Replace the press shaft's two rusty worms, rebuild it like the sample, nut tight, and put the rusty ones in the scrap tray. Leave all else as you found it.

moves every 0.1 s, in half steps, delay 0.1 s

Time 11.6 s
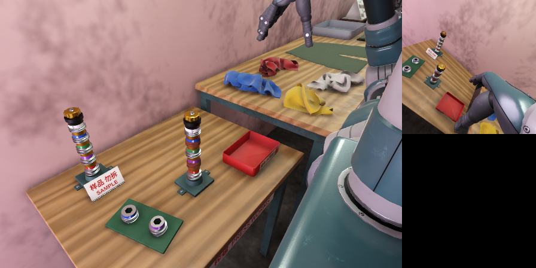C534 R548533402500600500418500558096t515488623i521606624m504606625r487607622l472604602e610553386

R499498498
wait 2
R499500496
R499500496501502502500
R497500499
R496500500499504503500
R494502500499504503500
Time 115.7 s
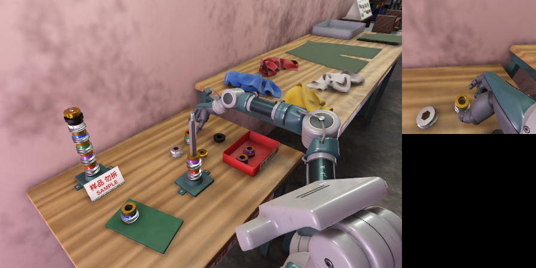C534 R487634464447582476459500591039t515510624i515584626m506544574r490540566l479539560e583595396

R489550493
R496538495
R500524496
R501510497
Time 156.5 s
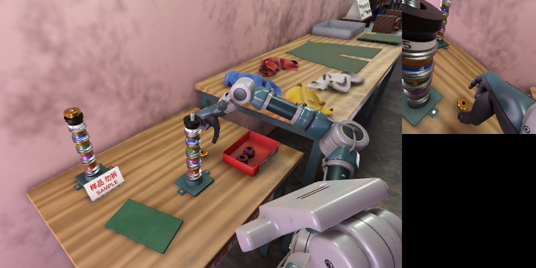C534 R499624430490599489411496546041t515508624i515585626m506543574r490540566l479539560e598599391

R488552526515474488500
R492536518512482491500
R495520510507490495500
R499508503504494499500
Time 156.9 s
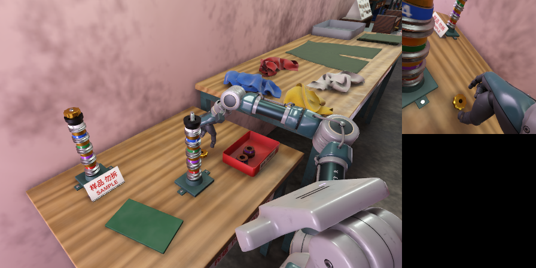C534 R497635436499600498404500529041t515508624i515585626m506543574r490540566l479539560e592597393

R500502500
R499500498
hold
R501498497502500499500
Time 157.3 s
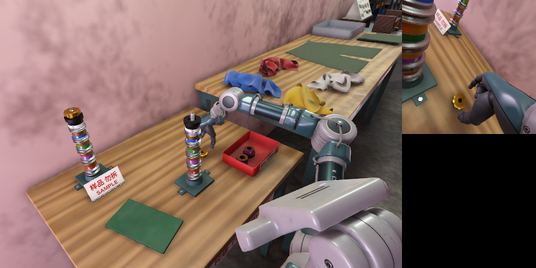C534 R497636437500600499404500527041t515508624i515585626m507543574r490540566l479539560e592597393

R501498497
hold
R500508496
R500526494
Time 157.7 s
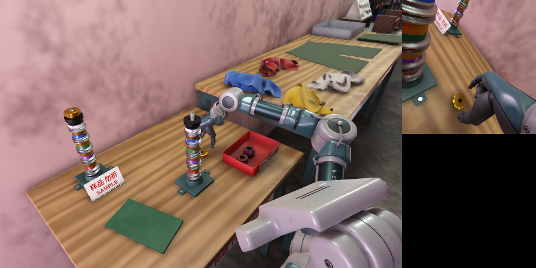C534 R497636437500600500404500527041t515508624i515585626m506543574r490540566l479539560e592597393

R500542494
R500542496
R501532497
R501520497
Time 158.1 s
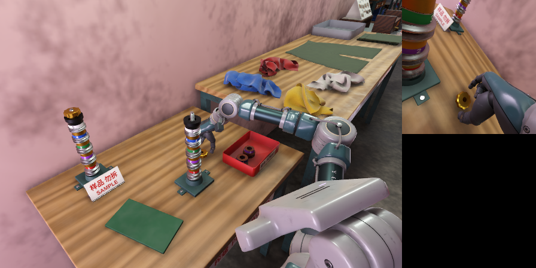C534 R497643437500600500404500527041t515508624i515585626m506543574r490540566l479539560e592599393

R501510497
R501506497
hold
hold
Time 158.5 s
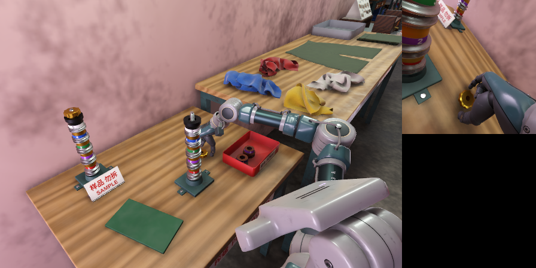C534 R497646437500600500404500527041t515508624i515585626m507543574r490540566l479539560e593601393

hold
Rt500503500i500498500
Rt500505500i500495500
hold
Rt500504500i500495500
Rt500504500i500495500
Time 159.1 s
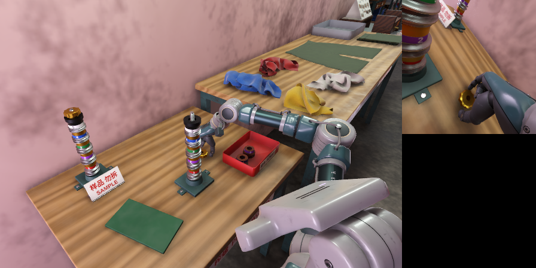C534 R497646437500600500404500527035t515512624i515581626m506543574r490540566l479539560e593601393

Ri500495500
Rt500504500i500495500
Rt500504500i500495500
Rt500504500i500495500
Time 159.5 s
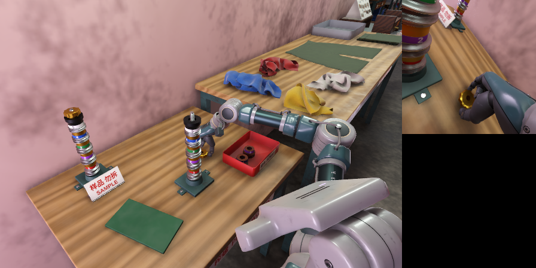C534 R497646437500600500404500527028t515516624i515576626m507543574r490540566l479539560e593601393

Rt500504500i499500500
Rt500501500i500498500
Rt500508499i501490498m500500499r500500499l500500499
Rt501512498i502485497m500500497r500500497l500500497
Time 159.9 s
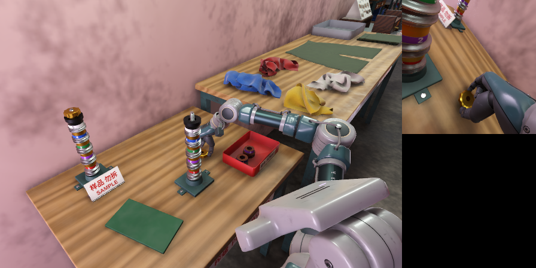C534 R497646437500600500404500527024t515519624i515573626m507543574r490540566l479539560e593601393

Rt500509499i501489498l501500497
R501494497t500511498i501489498m500500497r500500497
R501470497t501512498i501488498m500500497r500500497l501501497
R499440498m500500497
R499406496t501514498i501486497m500500497r500500497
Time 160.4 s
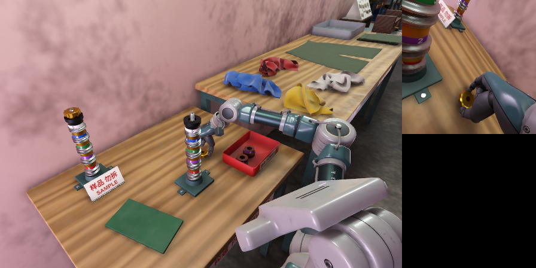C534 R497645437501600500404501527023t515519624i515572625m507543570r490540562l479539556e593600393

R499390492t501515497i502485496m500500497r500500497l500500498e487466494
R500382487500496500500t501517497i502483496m500500497l500500498e483464494
R497382480500492500500t501520496i502481495m500500497r499501497l500500498
R495384474500488500500t501522495i502479494m500500497l500501498
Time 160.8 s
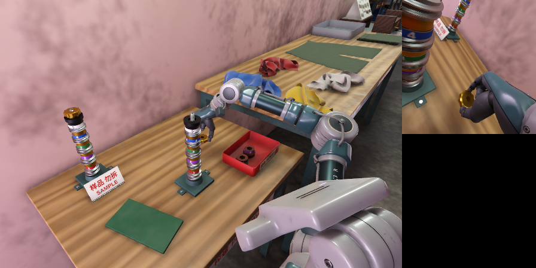C534 R497625436500600500403500526023t515519624i515571625m507543566r491540559l479540553e591594392

R495384470500486500500t502524494i503478493m500501498
R497386469500486500500r500501499l500501499
R496386467500486500500m500501499r500502499l500501499
R495386463500486500500
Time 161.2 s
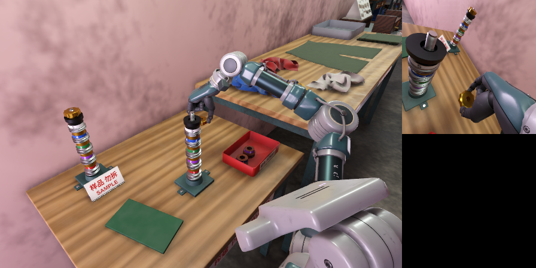C534 R496603431500600500401500517023t515520624i515571625m507544563r490541557l479541551e585584390

R493390458500486500500
R493398447500486500500
R492410433500488500500
R487434415500490500500
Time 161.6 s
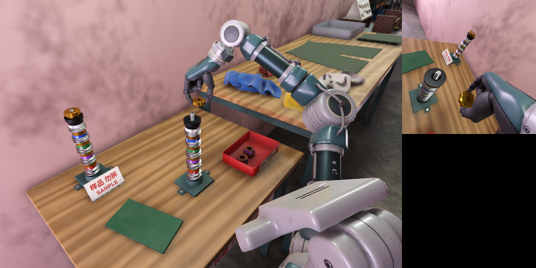C534 R495581423500600500400500507023t515520624i515571625m507545563r490543556l478542551e578573385

R485462403500492500500
R488490411
R491504431
R495506463
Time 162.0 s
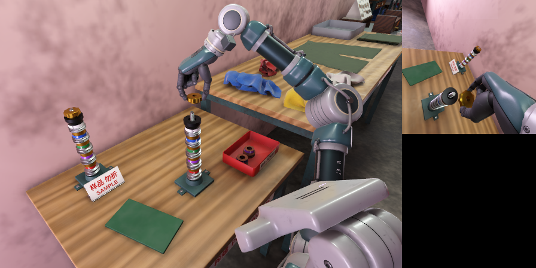C534 R492573405500600501400500501023t515520624i515571625m507545563r490543556l478542551e579568381

R499502485
hold
hold
hold
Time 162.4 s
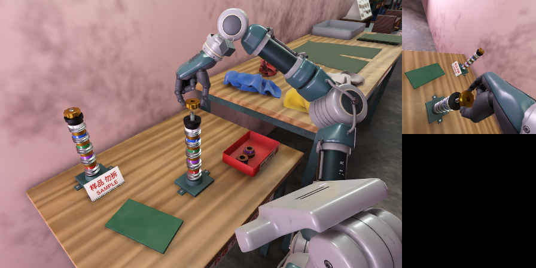C534 R491574401500600500400500501023t515520624i515571625m507545563r490543556l478542551e580569381

R499500496
R498504494
R498508494
R500510496
R501510497
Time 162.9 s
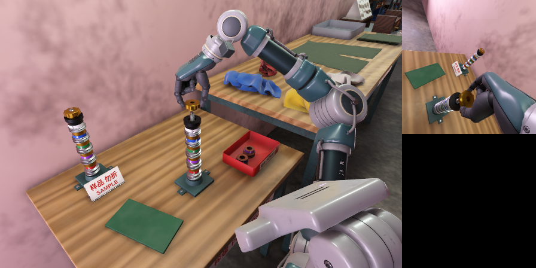C534 R491575401500600500400500501023t515520624i515571625m507545563r490543556l478542551e581569381

R501510497
R500510496
R500510496
R501510497
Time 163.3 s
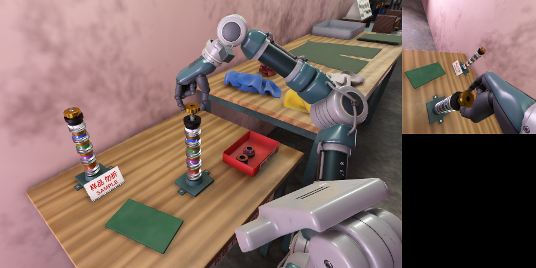C534 R491577400500600500400500501023t515520624i515571625m507545563r490543556l478542551e582570382

R501498497
R499496498
hold
hold
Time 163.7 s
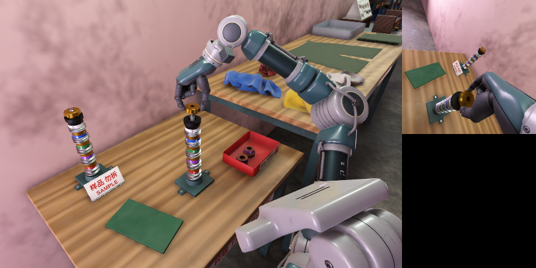C534 R491577400500600500400500501023t515520624i515571625m507545563r490543556l478542551e582570382

hold
hold
hold
R500498494
R499496492
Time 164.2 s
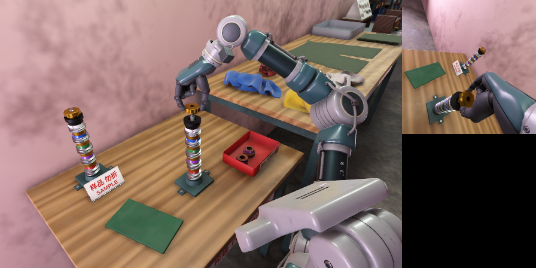C534 R491577400500600500400500501023t515520624i515571625m507545563r490543556l478542551e582570382

R499498492
hold
R501502497
R501506497
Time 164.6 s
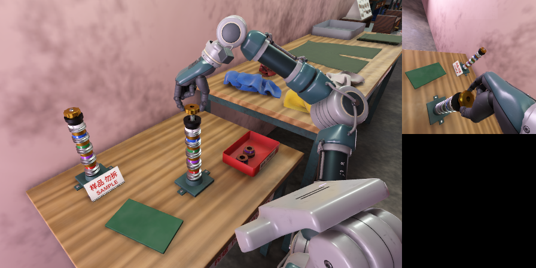C534 R491577400500600500400500501023t515520624i515571625m507545563r490543556l478542551e582570382

R500510496
R500512496
R501510497
R501510497
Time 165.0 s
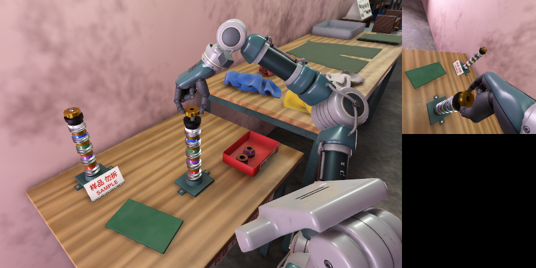C534 R491580400500600500400500501023t515520624i515571625m507545563r490543556l478542551e583571382

R501510497
R501510497
R501506497t501523494i503477494
R501498497
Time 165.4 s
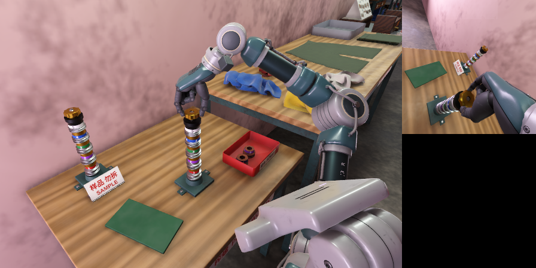C534 R491581400500600500400500501022t515521624i515572625m507545563r490543556l478542551e584572383

hold
hold
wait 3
R501498497501514502500
R501498497501532502500
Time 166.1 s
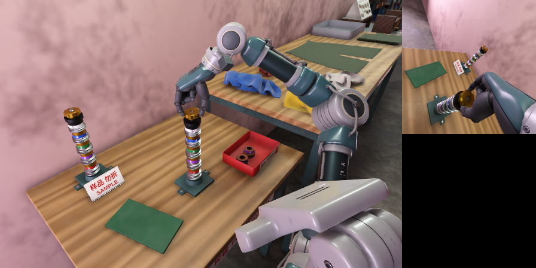C534 R491581400500600500400500501022t515521624i515572625m507545563r490543556l478542551e584572383

R501498497500556500500
R501498497500572500500
R502498499501580502500
R504498499501574502500
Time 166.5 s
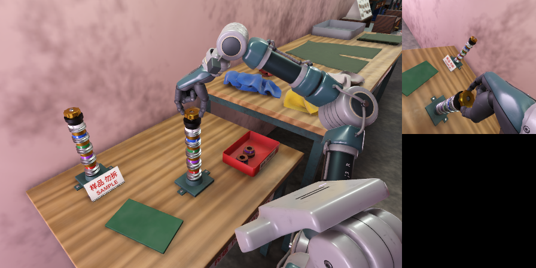C534 R491581400500600500406500534022t514521624i516572626m507545563r490543556l478542551e586568378

R504498499502550499500
R502498499502522499500
Rt503521495
hold
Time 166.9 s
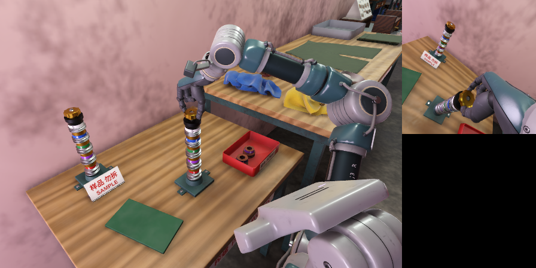C534 R490582400500600500424500565022t514521624i516572626m507545563r490543556l478542551e587562372

hold
R503498497t501511498i501488498
R504498494t499500500i500500501
R506498493t499499500i500501500
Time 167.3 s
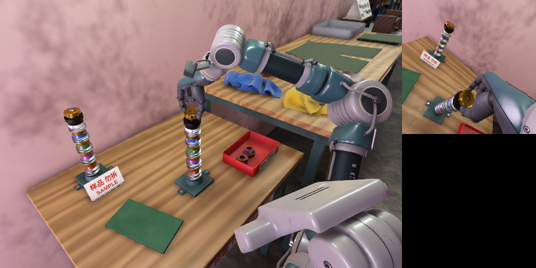C534 R491582400500600500424500565022t516521624i516573626m507545563r490543556l478542551e587562372

R508500493t499498500i500501500
R510500492t499497500i500500499
R511500489t500496500i500500499
R514500486t500492500i500504499m500499504r500500503l500499503
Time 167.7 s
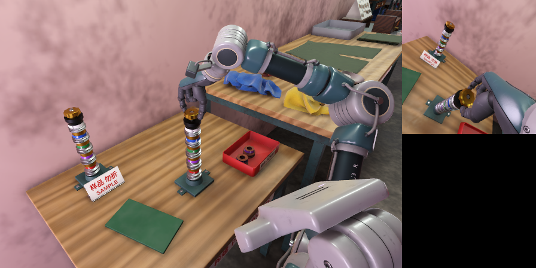C534 R492582399500600501424499566027t515519624i516579626m507545563r490543556l478542551e588563372

R519500487t500492500i499504499m500498507r500499504
R531500497499496498500m500498508r500498507l501498506
R541500508499494498500i498496500m500500506l500499504
R546500504497492499500i498492500m500501505r500500504l500500503
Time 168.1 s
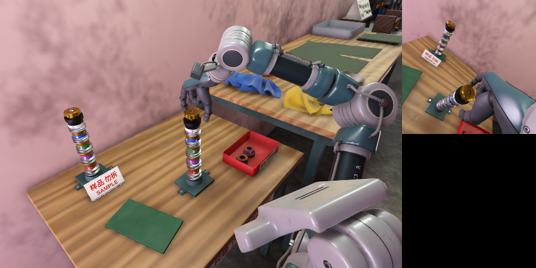C534 R495582398500600501424499565040t515511624i516591625m507543569r490541560l478540554e591564372

R542500486498490501500i499490500r500500502l500500502
R525498465500490500500i501489500r500500502
R508498452500490500500i502490500
R485498448499490498500i503491501r500500502l501500501
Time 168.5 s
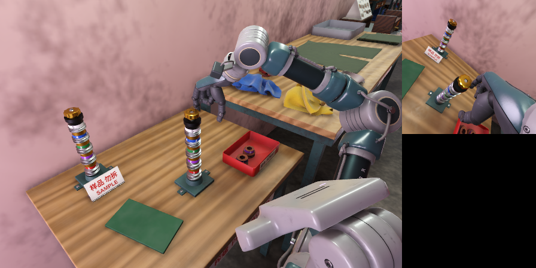C534 R503582398499600500421499562040t515510624i512586624m507544574r490541564l478540558e597569373

R466500455499490498500r500499501
R455502476499490498500i502503501
R457504499500490500500i501508501l500499501
R468504523500490500500i501511501
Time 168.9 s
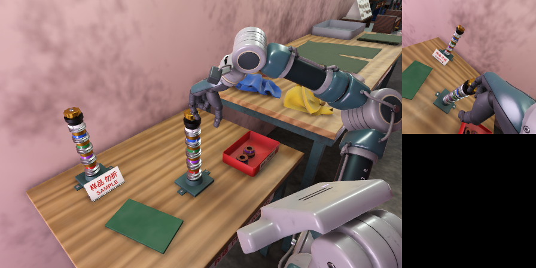C534 R499581390500600500418500558032t515510624i516572625m507544574r490540566l479540559e595566372

R481504539499490498500i500513501
R500504551499492498500i498515500
R521506556499494498500i497515500
R541504542500494500500
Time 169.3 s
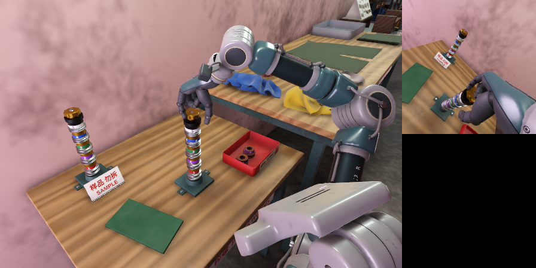C534 R493582394500600500414500552039t515510624i520585626m507544574r490540566l479539560e590566374

R546500515500492500500i497497500
R540496487500492500500i497495500
R529498470500492500500i497492500
R513498455500492500500i500490501
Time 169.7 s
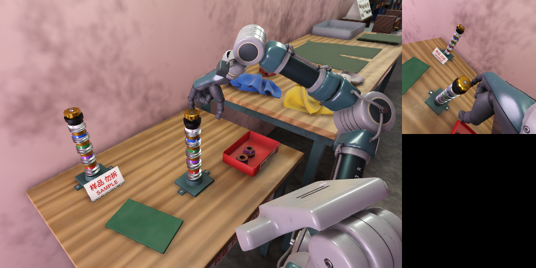C534 R502582401500600500413500548043t515510624i514594625m507544574r490540566l479539560e596572377

R495498446500490500500i502488501
R471498447499488498500i503491501
R456500461501486497500i502500500
R453504494499488498500i502506500
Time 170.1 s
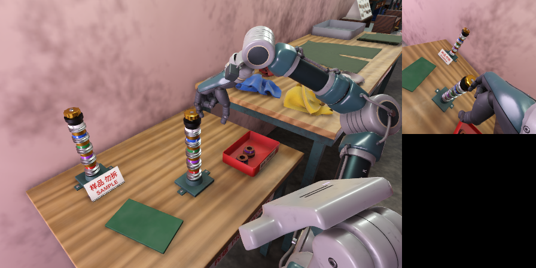C534 R503582393499600500411499545034t515510624i514575625m507544574r490540566l479539560e597571375

R460506519500490500500i501509500
R476506539500492500500i500511500
R494504551500492500500i498513500
R515504556499494498500i496511500
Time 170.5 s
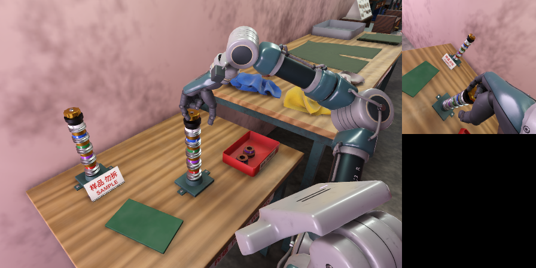C534 R495582393500600501407499538035t515510624i519577625m507544574r490540566l479539560e592569376

R531504548497494499500
R542500521500494500500i497495501
R542498497500492500500i498492501
R533498473502492499500i499492501
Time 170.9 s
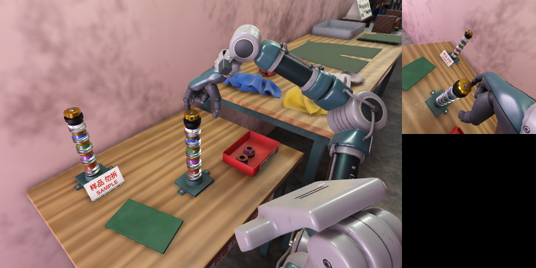C534 R500583403500600500406500534042t515510624i514591625m507544574r490540566l479539560e593573379

R519498459500492500500i501490501
R499498447500490500500i503490500
R479500444499488498500i503494500
R462502461499488498500i502502500
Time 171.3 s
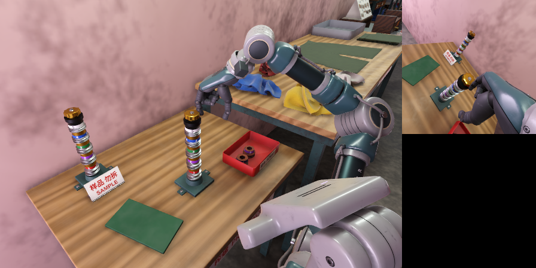C534 R505582398499600500405499531035t515510624i513578625m507544574r490540566l479539560e598576379

R456506485499490498500i501507501
R460506513500492500500i500510501
R468504533500492500500i500512500
R485504551500492500500i498512500
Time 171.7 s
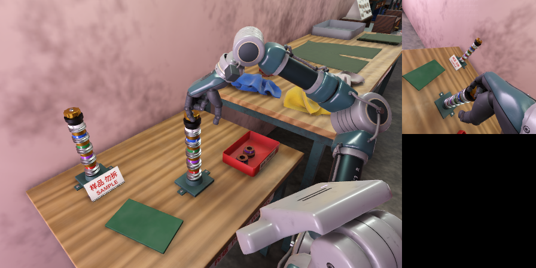C534 R498582392500600500403500524034t515510624i517575625m507544574r490540566l479539560e593572378

R503504559500494500500i496511499
R523504551500494500500
R537500531500494500500i497496500
R540498504500494500500i499492500
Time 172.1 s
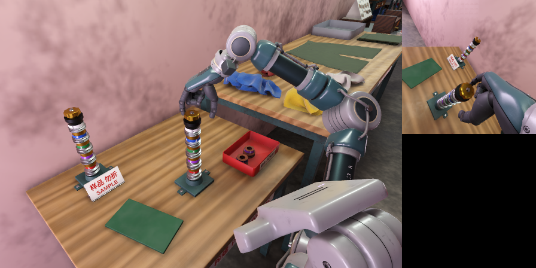C534 R497583402500600500402500518043t515510624i515593625m507544574r490540566l479539560e591574381

R536498482500492500500i500491501
R524498461501492497500i501489501
R510498447499490498500i503489501
R488498438499488498500i503493501
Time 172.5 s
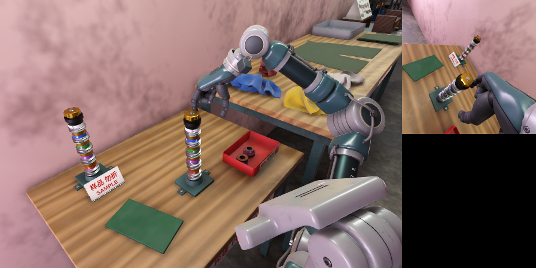C534 R505583403499600500401499516040t515510624i512586625m507544574r490540566l479539560e595578381

R470502454500488500500
R458504479500490500500i502506501
R456506503500492500500i501509500
R464504529499492498500i500511500
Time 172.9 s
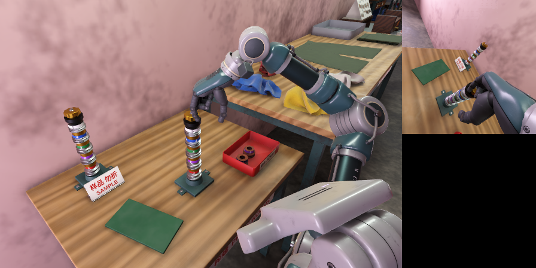C534 R501582393499600500400499509033t515510624i516574625m507544574r490540566l479539560e594576381

R474504546499492498500i499512500
R494504558500494500500i497510500
R514504555500496500500i496502499
R532500533500496500500i496496500
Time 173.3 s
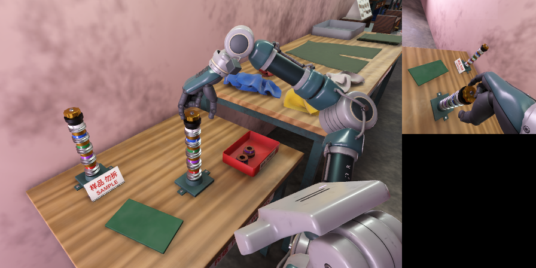C534 R495583400500600500400500503042t515510624i518591625m507544574r490540566l479539560e588574382

R540498511i497492500
R539498485i499489501
R532498465i501487501
R516498445i503486501
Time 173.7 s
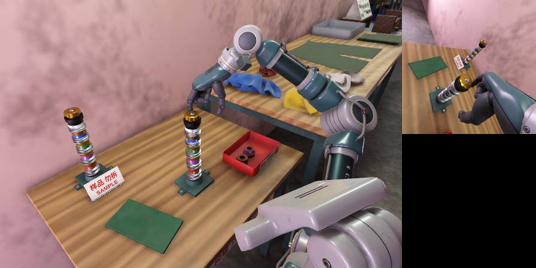C534 R502583405500600500400500502043t515510624i512593624m507544574r490540566l479539560e592577383

R496498433i503488501
R472500442i502499500
R457502471i502504501
R458504501i501507500
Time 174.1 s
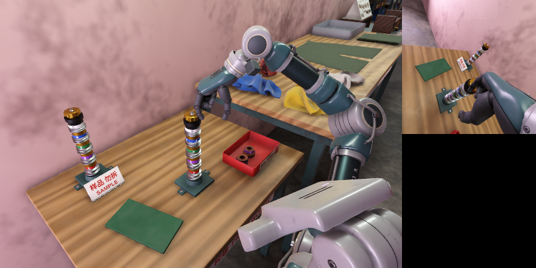C534 R504583395500600500400500502033t515510624i515574625m507544574r490540566l479539560e595577382

R459502522i500512501
R456502531i498512500
R453502535i497515500
R463504531i495516500
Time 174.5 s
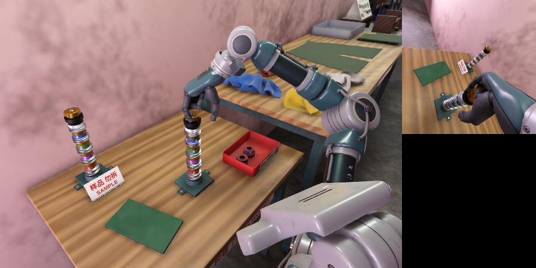C534 R496583395500600499400500500033t515510624i520574625m507544574r490540566l479539560e588573382

Ri496506499
R498496494503500501500i499499500
Ri500495500
hold
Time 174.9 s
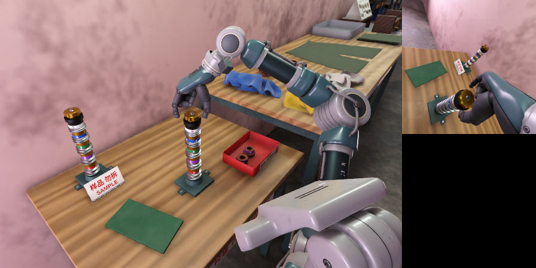C534 R491583400500600500400500501041t515510624i514588625m507544574r490540566l479539560e585572382

R497500499t500505500i500495500
R496500500t500504500i500495500
R496498500t500504500i500495500
Rt500503500i500495500
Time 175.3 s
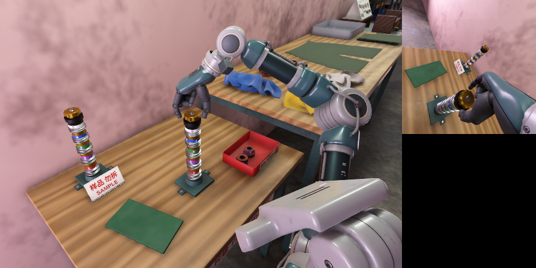C534 R491583400500600500400500501034t515513624i515582625m507544574r490540566l479539560e584572382

Rt500503500i500495500
Rt500504500i500495500
Rt500499500i500495500
Ri500496500
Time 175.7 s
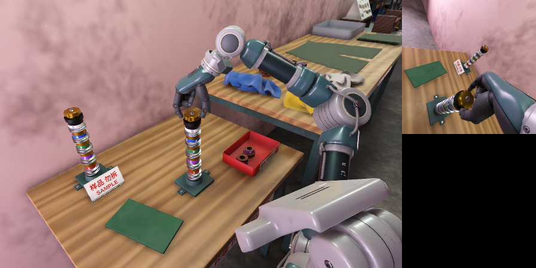C534 R490583400500600500400500501029t515516624i515576625m507544574r490540566l479539560e584571382

Ri500496500
Ri500496500
Ri500496500
Rt501505500
R501498497500508500500t501514498i501488497m500500498r500501498l500501498
R504498499500522500500t502523496i503480494m500500497r500500497l501500497
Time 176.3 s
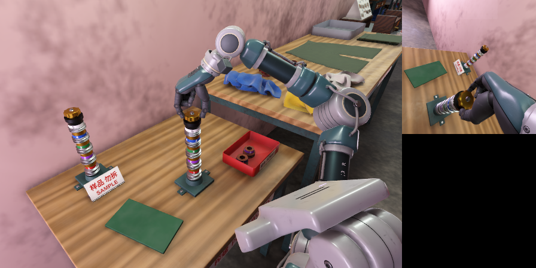C534 R490583400500600500400500501027t515515624i515571626m507544574r490540566l479539560e584571382

R504498499501534502500t502523495i503478493m500500497l501501497
R504498499501538502500t503524495i503477493m500500497r500500497l501501497
R504498499500538500500m500500497r500500497
R503498501500540500500m500500497l500500498e506488487
